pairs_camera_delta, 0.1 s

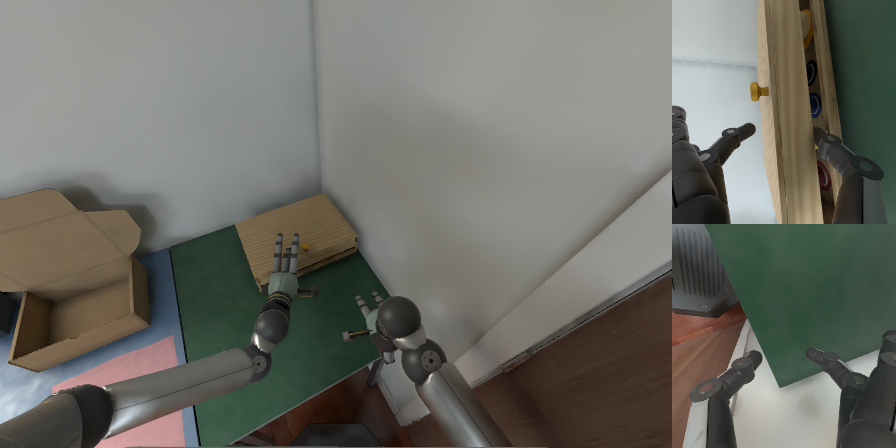R 106 283 710, -3 49 87, -25 -85 47, 50, tips 0 -35 145, 23 103 129, 0 33 146, -23 102 129. L -133 118 839, 5 -49 87, -1 87 49, 64, tips 0 41 145, 23 -102 129, 0 -41 147, -23 -101 131. Base. Head 0 49. Camera 791, 0 -65 -76

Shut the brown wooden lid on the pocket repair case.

R: position x=+0 y=+0 z=+0 grip=-1 thumb thumb_x=+0 thumb_y=+0 thumb_z=+0 index index_x=+0 index_y=+0 index_z=+1 middle middle_x=+0 middle_y=+0 middle_z=+0 ring ring_x=+0 ring_y=+0 ring_z=+0 | L: position x=+4 y=+6 z=-1 rotation rx=-0.3 ry=+0.0 rz=+0.0 grip=-1 thumb thumb_x=+0 thumb_y=-2 thumb_z=+0 index index_x=+0 index_y=+0 index_z=+1 middle middle_x=+0 middle_y=+0 middle_z=+0 ring ring_x=+0 ring_y=-2 ring_z=-2 | base forward=+0 left=+0 turn_left=+0.0 | head pan=-0.2 tilt=+0.0
